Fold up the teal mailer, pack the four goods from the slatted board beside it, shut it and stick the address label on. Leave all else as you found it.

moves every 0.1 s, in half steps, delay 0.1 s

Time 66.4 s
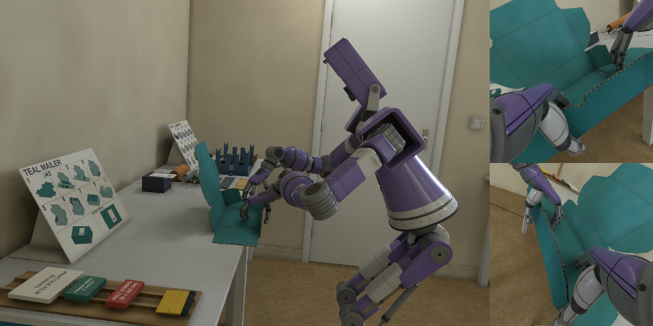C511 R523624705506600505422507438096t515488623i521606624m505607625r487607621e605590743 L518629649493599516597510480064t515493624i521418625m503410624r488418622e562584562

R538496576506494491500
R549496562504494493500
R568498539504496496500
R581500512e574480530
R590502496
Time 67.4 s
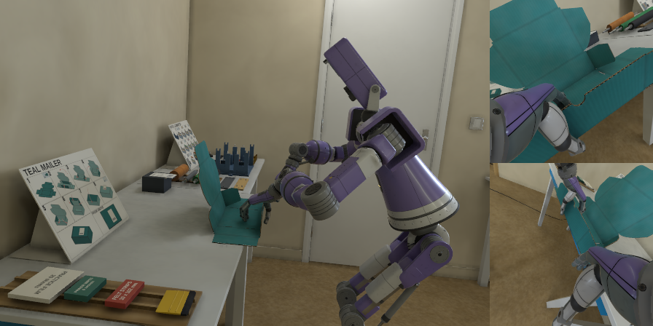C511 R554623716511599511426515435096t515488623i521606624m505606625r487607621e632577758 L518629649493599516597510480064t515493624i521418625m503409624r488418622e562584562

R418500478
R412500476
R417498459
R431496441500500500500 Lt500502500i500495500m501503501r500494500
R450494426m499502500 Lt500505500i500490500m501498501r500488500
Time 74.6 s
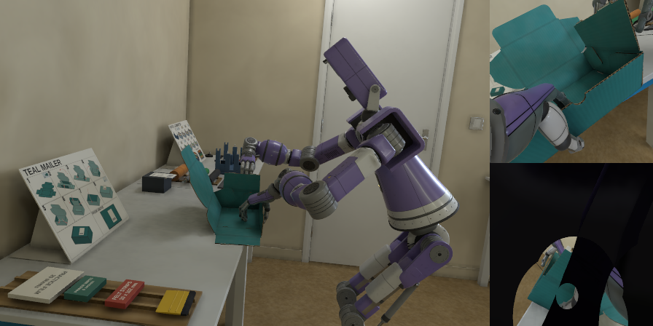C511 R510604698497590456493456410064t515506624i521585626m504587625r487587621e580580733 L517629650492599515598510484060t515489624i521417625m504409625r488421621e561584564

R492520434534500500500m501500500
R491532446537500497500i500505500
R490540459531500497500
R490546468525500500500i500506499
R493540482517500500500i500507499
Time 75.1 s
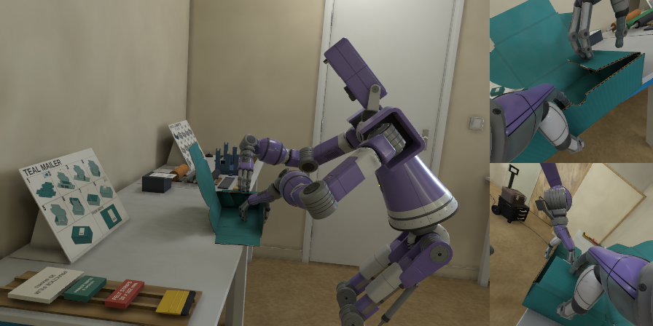C511 R508609684499598483493483402063t515506624i521583625m505587625r487587621e577581728 L517629650492599515598511484061t515489624i521416625m504408625r488422621e561584564

Ri500507500
Ri500502500m498503502
R497516503i500498500m498505502
Ri500496500m498505503
Rm498506503
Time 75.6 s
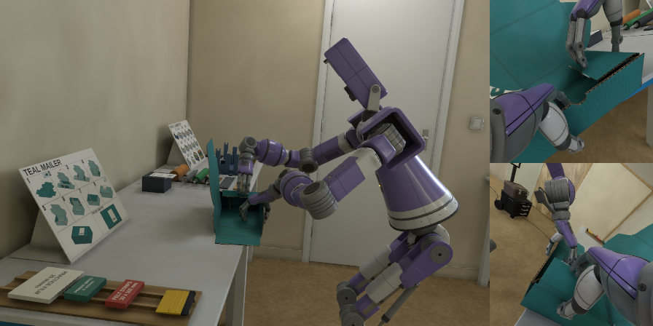C511 R507611683498599486493486401064t515506624i521589625m505584623r487587621e576582726 L517629650492599515598511484062t515489624i521416625m504408625r488422621e561584564

R496514504
R483502509497494497500m497507503
R472488515490488499500m498507503
R479476527480490500500m498504502
R496472541473496499500
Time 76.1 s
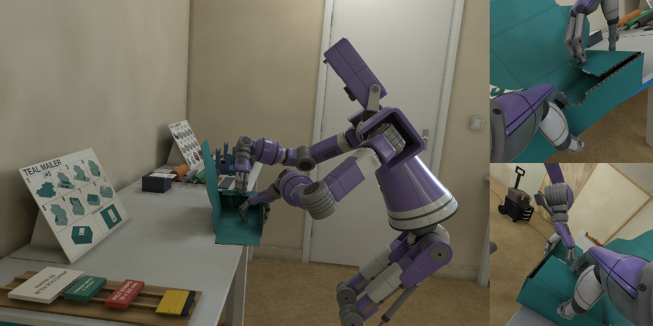C511 R504609684499598481498481402067t515506624i521587625m503591627r487587621e573579724 L517629650492599515598511484061t515489624i521416625m504409625r488422621e561584564

R504478554473500499500m500499500
R502488558477500500500m501497499
R499496564483500500500m501496499
R499502564487500499500m501497499
R499504564487500499500m501497499
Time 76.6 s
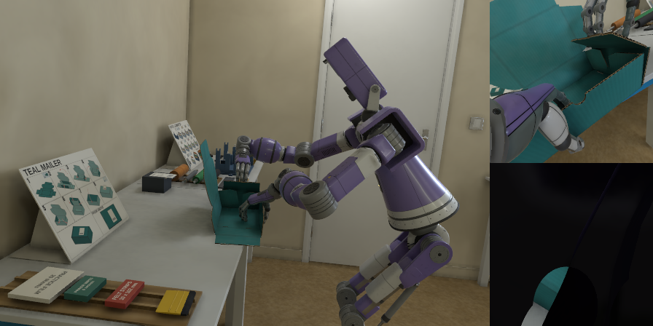C511 R505605698499592461499461408066t515506624i521587625m503589626r487587621e573575728 L517629650492599515598510484061t515489624i521416625m504409625r488422621e561584564

R498504562490500499500
R498502540494500500500
hold
hold
R499500496
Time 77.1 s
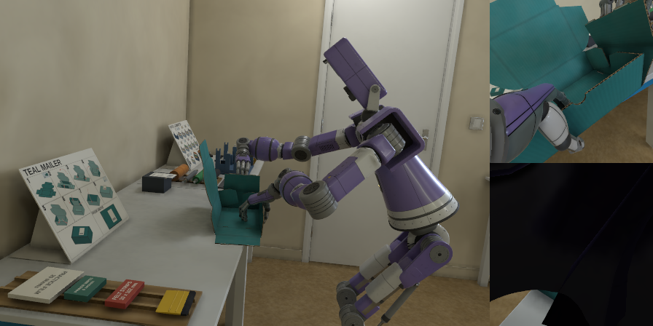C511 R505605708499589454499454411065t515506624i521586625m504586625r487587621e570569729 L517629650492599515598510484061t515489624i521416625m504409625r488422621e561584564

R500498477m500501500
R499496455
R499496438504500499500
R498498436508500500500e513526496
R499504438517500500500
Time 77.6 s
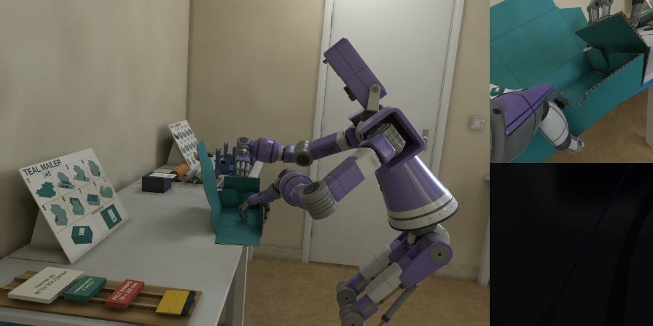C511 R505604698499590457499457410065t515506624i521586625m504587625r487587621e572574728 L517629650492599515598510484061t515489624i521416625m504409625r488422621e561584564

R501510442525500500500i499501501
R498520448531500500500i499502501
R494530455533500501500
R491536463527500501500i500502500
R491540472520500500500
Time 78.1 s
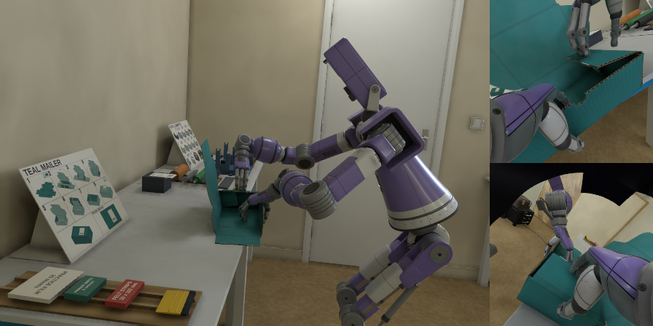C511 R504609685499598481499481402065t515506624i521586626m504587625r487587621e572577725 L517629650492599515598510484061t515489624i521416625m504409625r488422621e561584564

R494530486511500500500
R496516496506500500500
Ri500499500
R499506501t500501500
Rm500502501
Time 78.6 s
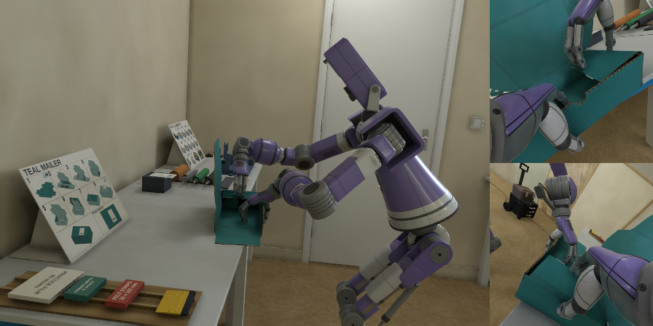C511 R503613683499599488499488401065t515506624i521587626m504586624r487587621e571577722 L517629650492599515598510484061t515489624i521416625m504409625r488422621e561584564

Rm500499501r500498500
R496512507504500499500i500495500m500493501r500492500
R494518511507500498500i500490500m500488501r500488500
R493524516507502498500i500490499r500488500
R492530517i500489500m499488500r500495500
R492534517t500499500i500490500m499487499r500495500
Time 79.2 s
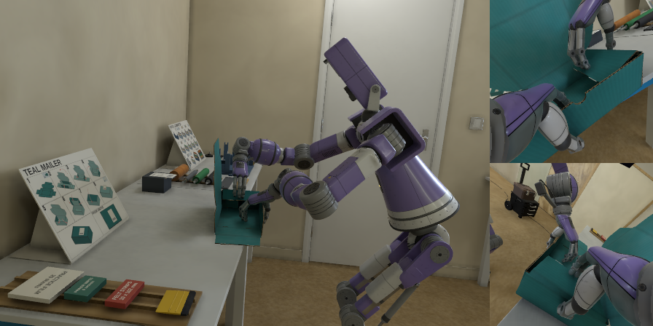C511 R502615684500600490499490400056t515507624i521578625m505579626r487575622e570577722 L517629650492599515598510484061t515489624i521416625m504409625r488422621e561584564

R492526509m499500499
R492524509t500509500i500497499m500498499r500496500
R492522509t500509500
R492520509503500500500t500509500i500496499m500497500r500497500
R492520506506500500500t500506500i500494500m500495500r500499500
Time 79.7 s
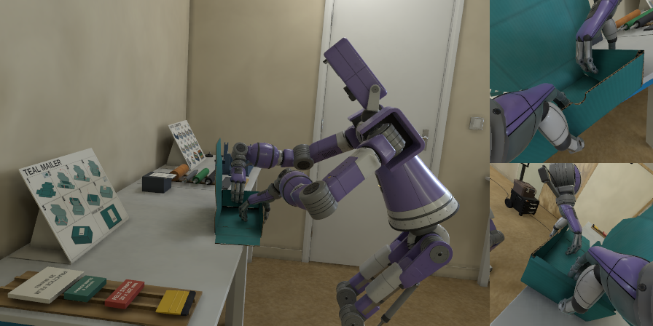C511 R501621686500600491499491400044t515514624i521572625m504574625r487570622e570577720 L517629650492599515598510484061t515489624i521416625m504409625r488422621e561584564

R490520504507500501500t500505500i500494500m500495500r500499500
R493520504508500500500t500505499i500494499m500495499r500499500
R496520501510500501500t500505499i500493499m500495500
R497518500510500501500t500505499i500493499m500495500
R499514499t500505499i500494499m500496500r500499500
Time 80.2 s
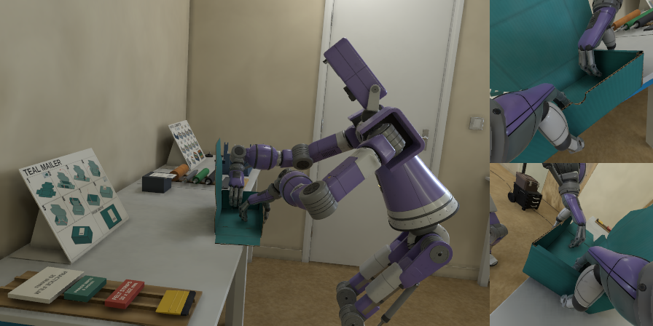C511 R499626687499600498499498400028t515522624i521565625m504567625r487568622e568577718 L517629650492599515598510484061t515489624i521416625m504409625r488422621e561584564

Rt500501501i500507501m500505501r500503500
R500504500501500499500i500510501r500503500
Rt499499501i499510501
hold
Ri500499500
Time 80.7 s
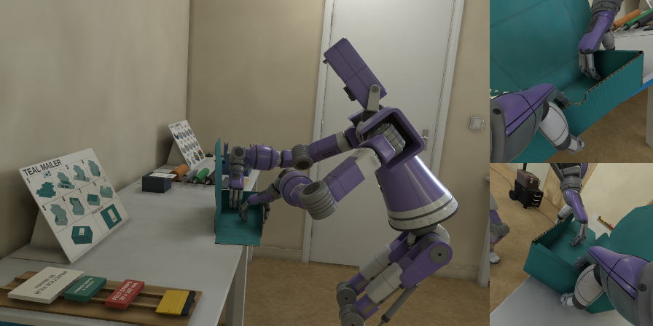C511 R499627687500600500499500400033t515523624i521573626m504571626r487571622e568577718 L517629650492599515598510484061t515489624i521416625m504409625r488422621e561584564

Rt500502500r500499500
R499500501t500506500i500494500r500495500 L506516500500498492500t500501500i500499500m500507501r500498501
Ri500494500 L507516501500494492500t500505500i500496500m500504501r500493501
R499500504t500503499i500498499m500498499r500495500 L509516503500492492500t500507500i500494500m500501501r500489501
R497500506t502519494i500490497m500493498r500497499 L509516503498490493500t500507500i500495500r500489500
R499500507t504533486i499482494m500489496r500495498 L507516501t500504500i500497500r499489500
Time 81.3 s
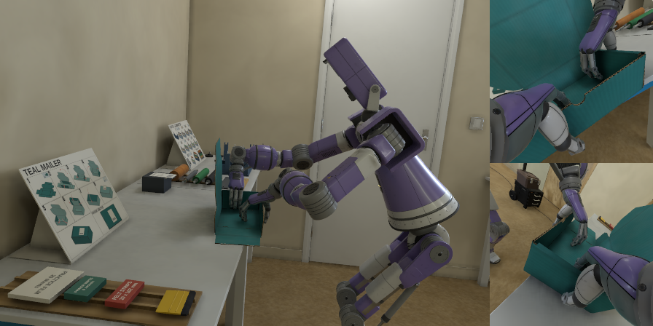C511 R499627688500600500499500400028t515526625i521569626m504570626r487567622e568577718 L517629650492599515599510487068t515493624i521413626m504407625r488418622e561584565

R500498506t505538482i499478493m500489496r501493498 Lr499492499
R499498504 L506516500501500493500m500505501r500498500
R497496500t505533484i500481493m500491497 Lr500501500
R497494500490500502500t504527486i500482492m500492498r500498500 Lm501505502
R499494501479500502500t504528486i499481492r500497500 Lm501506502
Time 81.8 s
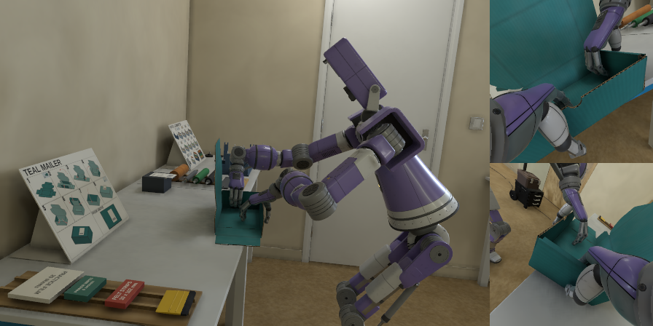C511 R500627690500600500499500400004t516541621i521559623m504560622r488561620e568576719 L518630650491599515599510490074t515497624i521410626m504407624r487408622e561585566

R497494503472500500500t503529485i499480492m501490497r500497499
R497492503470500499500i499479491r500496499 Lm500507502
R497490503469500500500t504530484i499478490m501488495r500495498
R497492506470500499500t503530484
R496492507469500500500 Lm501507502
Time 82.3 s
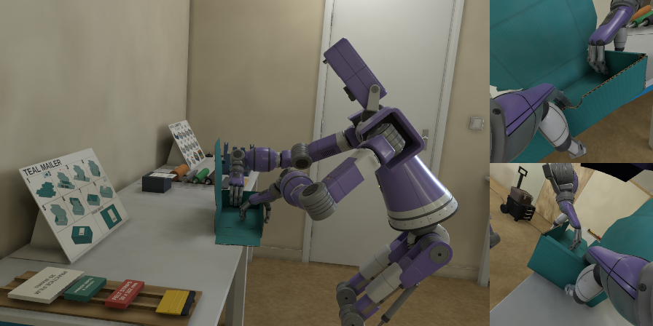C511 R500627690500597477499477403003t515541621i519559624m505560624r488561621e567576718 L517629650491598515599510490073t515497624i521410626m504408625r487408622e561585566

R497490506473500502500e463440469 Lm500508502
R501490504483500500500t505533482i504481492m500491495e467446474
R503490503489500500500e483468486 Lm499508501
Rt504536481i500484494m500493496r500498499e497494500 Lm498508501
Ri493487495
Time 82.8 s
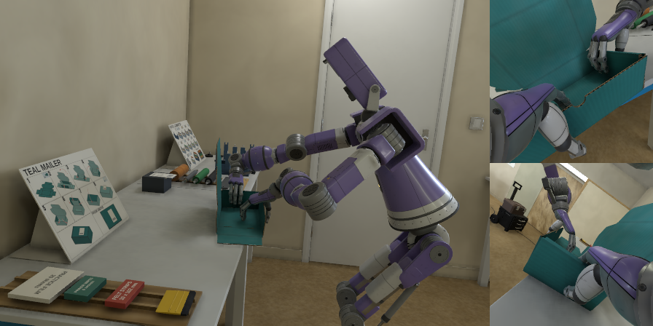C511 R499626690499593464499464407004t516536623i527555623m504556623r488559620e560564711 L518629651491598516599510489073t515497624i521410626m506409625r487408622e561585566

hold
Rt503536481i496486494 Lm497508501
R500496503493500504500t502529487i497489496m500495497r501499500e523534525
R503494503494500509500t501524490i498492497m500496497e552570547
R510492501497502511500t500519493i499495499m500497498r500499500
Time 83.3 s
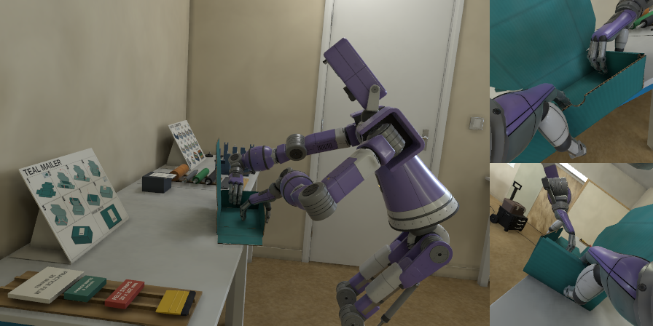C511 R498626690499593464499464407005t516536623i522556623m504557623r488559620e561567713 L518629651491598516599510489073t515497624i521410626m505408626r487408622e561585566

R510494501499502513500t500516494i500496499r500499500 L506518494
R507496501499502513500t499514495i499497499m501497498 Lm497508501
R504498499500502514500t499513495
R504498499505502521500i500498500m500498499
R506496497510502530500t499513496i500497500m500496499
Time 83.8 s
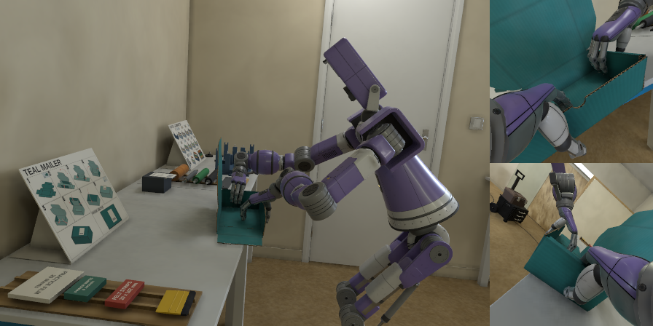C511 R499625690488594467501467406006t515536623i520557624m504558623r488560621e573580722 L518629651491598516599511489072t515497624i521410626m504409625r487408622e561585566

R506496497513504535500m500496498 Lm498508500
R507496496513506535500t500511497r500498499
R506496494513506535500m500494498
R504498496516504535500m500494498
R504498496516504535500 Lt500499500
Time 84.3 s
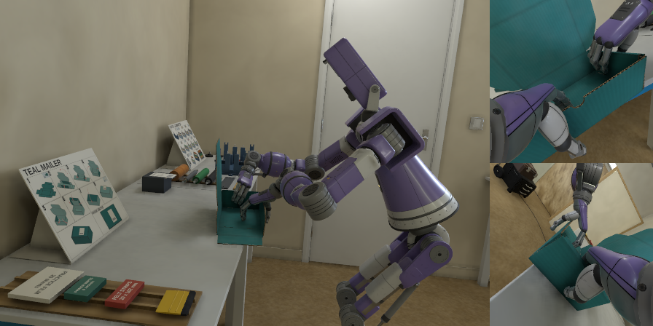C511 R500625690461590480505481402005t515537624i521558625m504558624r488560621e586590729 L518629651491598516599510489072t515497624i521410626m504410625r487408622e561585566

R504500496516506535500
R504504496513504530500 Lm498507501
R503512497512504520500
R501520499507504510500t499511497i500496499r500500501
R501528499506504503500
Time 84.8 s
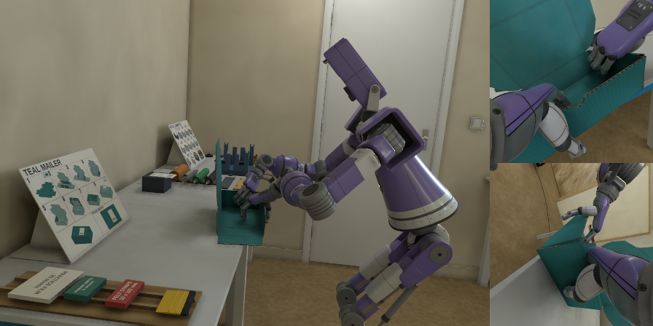C511 R500625690437577494504496400005t515538624i521558625m504558624r488559620e597596732 L518629651492598516599510489072t515496624i521410626m503410625r487408622e561585566

R500530500 Lm499508501
hold
Rt503513495i500494497m501497499r500498499
hold
hold
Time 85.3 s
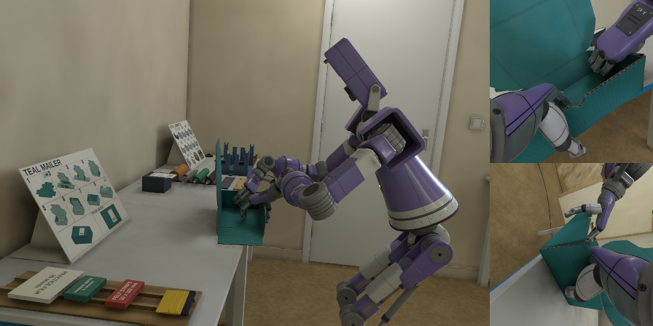C511 R500626690436577497502498400004t513538624i521558625m504558624r488559621e598596731 L518629651491598515599510489072t515496624i521410626m504409625r487408622e561585566

Lt500501500
Rt503510497i500495499r500499500
R500524500503500500500t501504499i500498500m500499500
R500526500503502500500t500499500i500501500m500501500r500501500
R501526501506504500500t500499500m500501500
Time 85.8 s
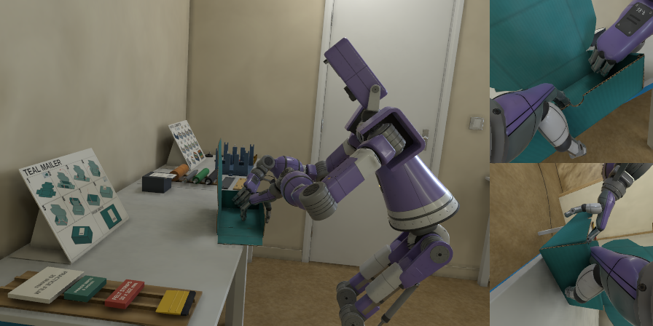C511 R500626690436577498502499400006t513538624i521558625m504559625r488559621e598596731 L518629651491598515599510489073t515497624i521410626m504409625r487408622e561585566

R500526503507504501500t500498500i500502500m500502500r500502500
R500526503510506501500t500498500i500502500m500502500r500503500
R499526504511508503500t500495500i500505500m500504500r500505500e509502503
R499524504511508503500t501489500i500510500m500510500r500509500
R500524506511508503500t502490500i500509500
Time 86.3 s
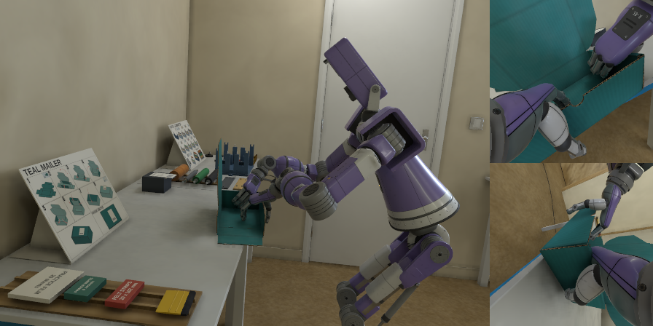C511 R500627690437577506496505400015t513533624i521563625m504563625r488564621e598596732 L518629651491598515599510489072t515497624i521410626m504409625r487408622e561585566

Rt502493501m500505501 Lm499509501
Ri500501501
R500522503t501498500r500501500
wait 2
Ri500500499
Rt500501500i500496499m500498499r500499500 Lt500502500i500498500m498506501r500499500
R500520500500498503500t500504501i500494500m500494500r500495500 Lt500503500i500496500m498504502r500497500
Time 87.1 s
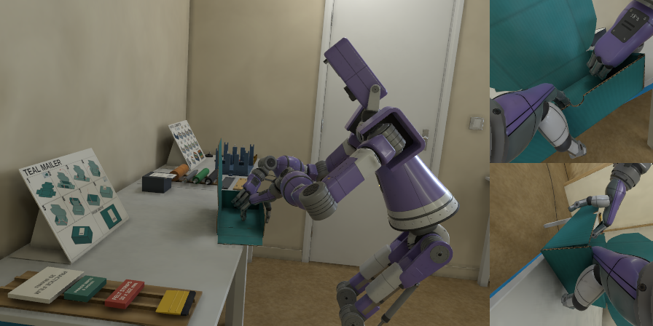C511 R500627691437577511493508401032t515523624i521570625m504570626r488571621e598596732 L518629651491598515599510489072t515497624i521410626m504409625r487408622e561585566

R500518500497496503500i500496500 L506516497m498503502
R500516500497494503500t500504500i500496500m500495500r500495500 L507516496
R500514500497494503500t500506500i500495500m500494500r500495500 Lm498503501
R500514500497496503500m500495500r500495500 L504514496m498503501
Rt500505500i500495500m500495500r500495500 L506510497m498503500
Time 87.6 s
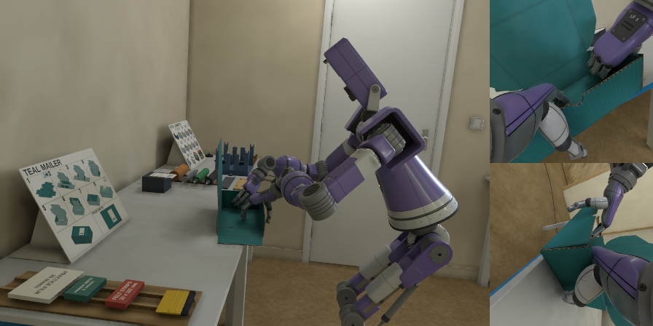C511 R500627690437577506497505400017t515530625i521562625m504561626r488563621e598596732 L518629651492598515599510489078t515500624i521406626m504407626r487406622e561585566

Rt500505500i500495500m500494500r500495500 L506478497
Rt500505500m500499500r500495500 L504436496m499504500
Rt500505500i500501500r500495500 L501402499m501499500e472462500
Rt500506500r500495500 L501400501m502497499e468458505
Rt500505499i500495499m500496499r500499499 L500434500m501497499
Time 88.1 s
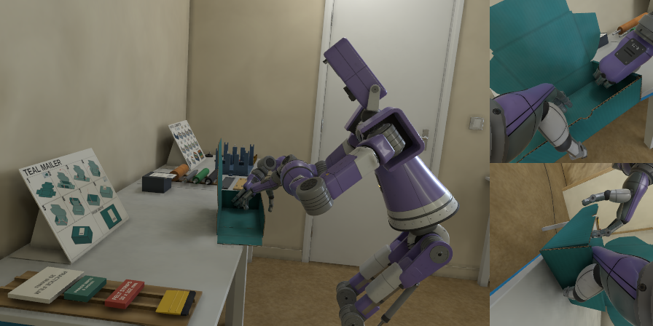C511 R500627690436577505497505400008t515536625i521559626m504559626r487557622e598596732 L520615650494599515599508490078t515500624i521406626m503409626r487406622e558581565

Rt501510496i499492498m500495498r500497499 L500470500
Rt501514494i499490497m500494498r501496498 Lm500499500
Rt501515494r501497499
Rm500495498
Rr500498499
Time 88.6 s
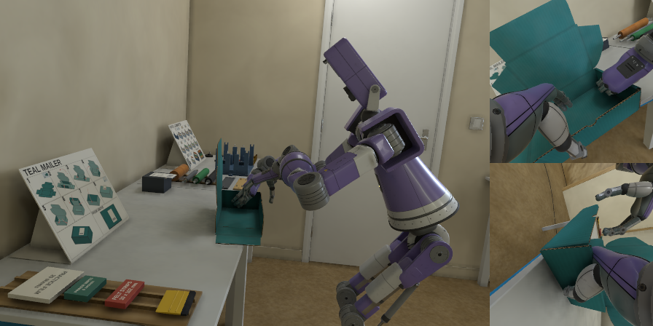C511 R500627690436577506497505400004t515537624i521556625m504557626r488556622e598596732 L520609650494599515599507490079t515500624i521406626m504406625r487406622e555578566

L499502501
L497502503
hold
L499502501
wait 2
L487460485504496504500t500496500i500504500m500504500r500505500
L476420468511492508500t500490500i500509500m500510500r500510500
L471400461514490511500t500488500i500511500m500512500r500512500e497458463
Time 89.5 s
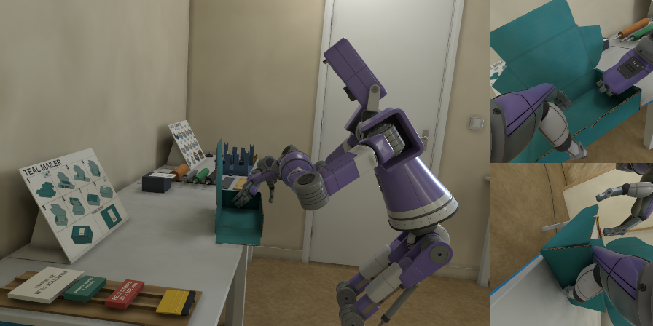C511 R500627690436577506497505400004t515537624i521556625m504557626r487556622e598596732 L519606649493598516599508491077t515499624i521407626m504407625r487407622e555577565

L471400464513492510500t500489500i500511500m500512500r500512500e495456468
L467400476513494507500t500490500i500511500m500510500r500506500e490456479
L463402492514496505500t500497500i500505500m500505500r500505500e484460496
L459402510514500503500t500498500i500504500m500503500r500504500e476460513
L458404523514502500500t500497500e471460527
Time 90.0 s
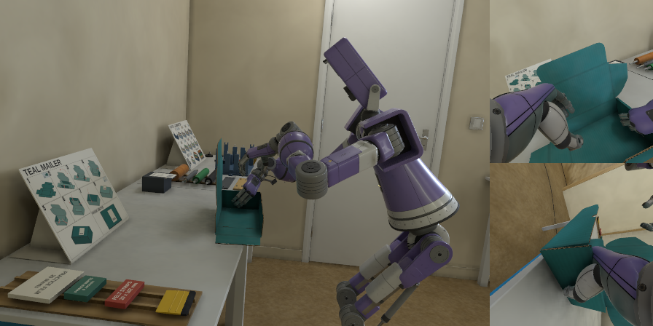C511 R500627690436577506497505400004t515537624i521556625m504557625r487556622e598596732 L510579643484595528599517499045t515484624i521424626m504424625r487422622e553566559

L455402529514502500500i500503500m500502500e469458534
L454406527514502500500t500499500i500501500m500501500e471458536
L445416525513502498500t500499500
L434430519510502498500
L421458512
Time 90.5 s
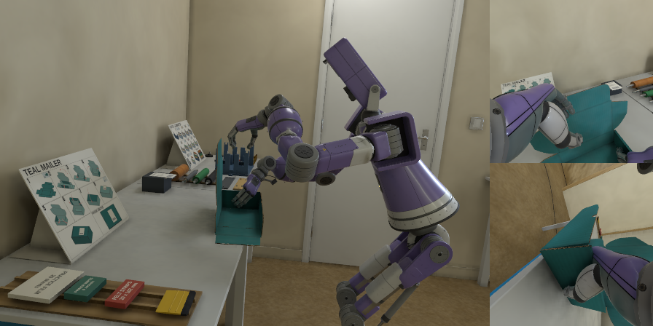C511 R500627690436577506497505400004t515537624i521556625m504557625r487556622e598596732 L498554650486591540599515499040t515482625i521426626m504426625r487425622e545555568

L414484505504500501500
L426514501
L443536498
L470556499
Ri500491497m500495498r500499500 L489564500e511530486
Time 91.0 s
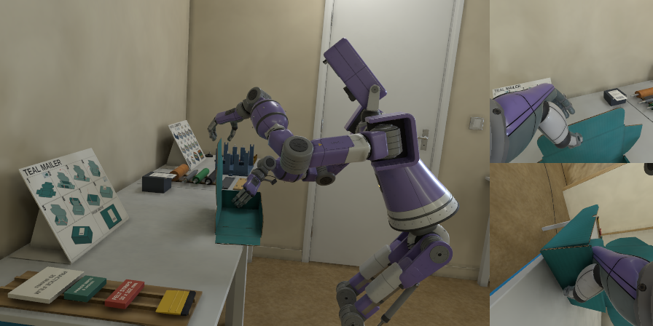C511 R500627690436577506497505400004t515537624i521556625m504557625r487556622e598596732 L480551652487589543599515499040t515481625i521426626m504426625r487425622e542552575

L499542501e508518489
hold
L500504500
hold
Lt500497500i500504500m500503500r500503500
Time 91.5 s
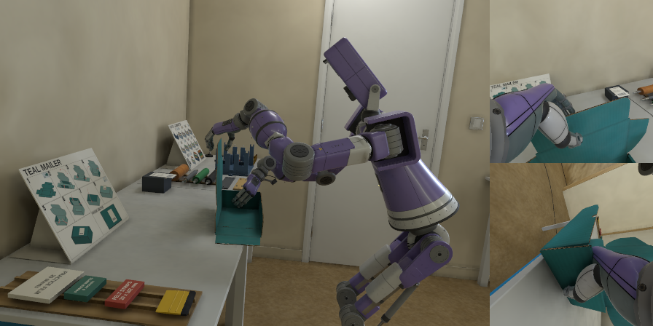C511 R500627690436577506497505400004t515537624i521556626m504556625r487557622e598596732 L478560652486589543599516499040t515481625i521426626m504426625r487425622e544556573

L499500501499500501500t500495500i500506500m500505500r500505500
Lt500495500i500506500m500505500r500505500
Lt500495500i500506500m500505500r500505500
Lt500495500i500506500m500505500r500505500
Lt500495500i500506500m500505500r500505500
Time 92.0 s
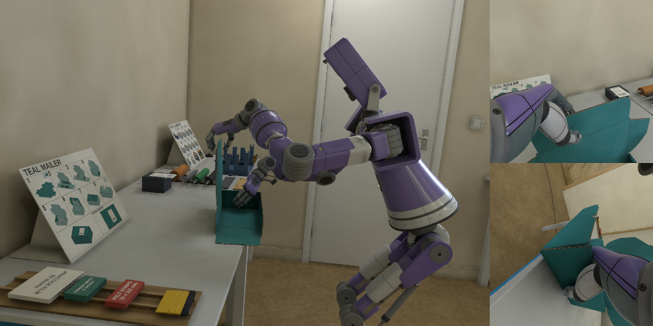C511 R500627690436577506497505400004t515537624i521556626m504556625r487557622e598596732 L478560652485589542599516499028t515476625i521433626m504432625r487431622e544556573

Lt500495500i500506500m500505500r500505500
Lt500495500i500506500m500505500r500505500
Rt500514496 L501502501500500503500t500495500i500506500m500505500r500505500
L516502501500500517500t500495500i500507500m500505500r500505500
L533504501499500530500t500495500i500507500m500505500r500505500
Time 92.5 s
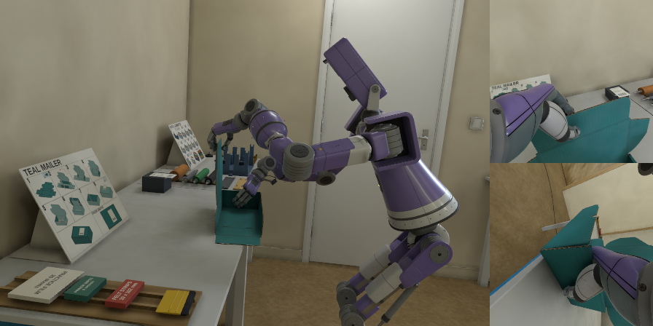C511 R500627690436577506497505400004t515536625i521556626m504556625r487557622e598596732 L478560652485589542599517499012t515468625i521443626m504440625r487439622e544557573

Rt501515495 L542506499499500535500t500495500m500506500r500505500
L541508501500500537500t500495500m500506500r500505500
L533510501501500540500t500492498i500508498m500502499r500507500
L523512503499500538500t502477490i498517493m501504497r500508500
L516516501500500537500t504464480i497525488m501508495
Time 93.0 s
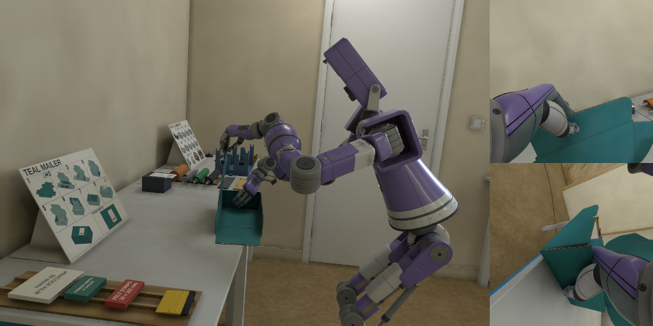C511 R500627690436577506497505400004t515536625i521556626m504556626r487557622e598596732 L487560651457580543588547500001t516463625i521447626m504448625r487447622e550566565

L513518501499500538500t505460476i499528485m501509494e528540483
L510522498499500538500i500529485m500509495r502508496e529540484
L508526500499500538500e532546490
L507528501499498538500i497528485r502508496e535550495
L504530501499498535500t504462478e534546500
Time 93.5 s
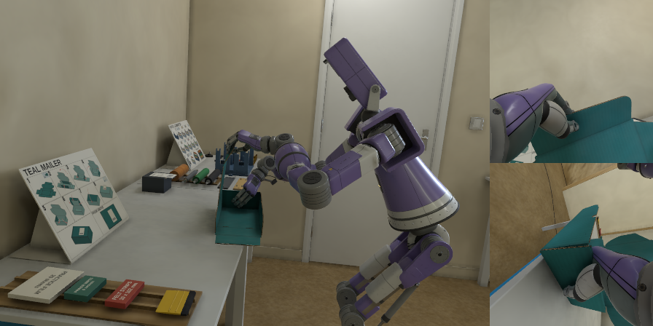C511 R500627690436577506497505400004t515536625i521556626m504556626r487557622e598596732 L491563651433560543567574499000t516460624i521448626m504449624r487451622e557576560

L501526501500498523500
hold
hold
L492514503499500499500
hold
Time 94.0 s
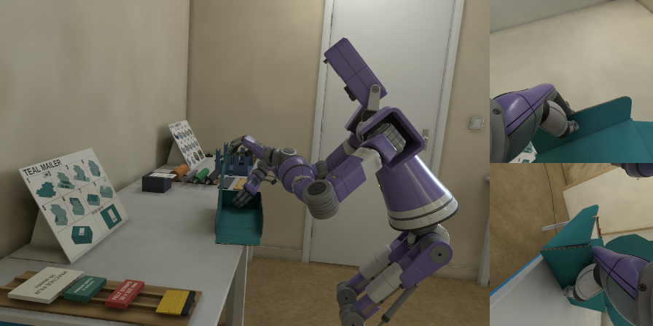C511 R500627690436577506497505400004t515536625i521556626m504556626r487557622e598596732 L492564651423547543552585500000t516460624i521449626m503449624r487451623e562582560

Lr502509495
L490516502500498500500t503465480i497525487m502507496
L482524502500498508500t501472486i497521490m501505497r502508496
L473534502500498517500t500480491i498516493m501503499r502507497
L470542502499498518500t499485495i498514495m500501500r501506497
